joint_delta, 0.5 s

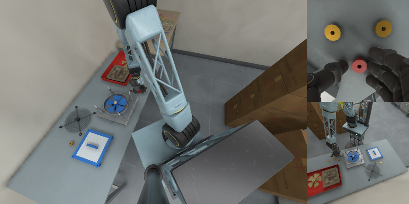R joints -17 32 -12 127 17 23 79, 564 53 26, 0 0 -100, 2 -100 0, 34, tips 0 -30 176, 30 28 178, 0 27 178, -30 27 178. Torso joints 490. Camera -1 175 804, 44 -21 -87, -43 -90 0

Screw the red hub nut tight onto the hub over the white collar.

R503505503500503495497474t500518495i500489498m500488498r500489498
